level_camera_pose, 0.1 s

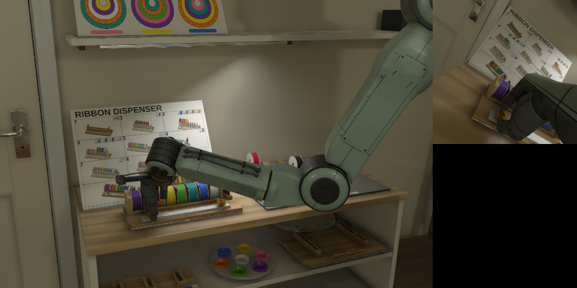R -173 500 1088, -5 98 20, -25 -20 95, 9, tips 16 36 149, 23 75 151, 8 53 84, -13 50 76. Base. Camera 542, 0 28 96, 100 0 0
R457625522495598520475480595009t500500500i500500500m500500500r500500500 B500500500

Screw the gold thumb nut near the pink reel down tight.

R457625522495598520476479595010t504498500i498503500
